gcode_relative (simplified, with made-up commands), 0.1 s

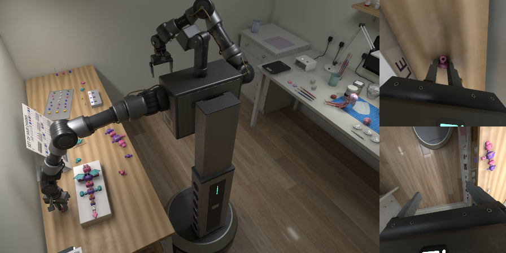R 456 34 417, 0 0 -100, 0 100 0, 110. L 90 787 16, 0 0 -100, 49 87 0, 23. Base. Camera -896 548 1299, 65 -34 -68, -46 -89 0

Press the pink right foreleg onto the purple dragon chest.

T2 G91 G1 X6.3 Y-1.6 Z6.7 A0.0 B0.0 C-1.8 S0.2
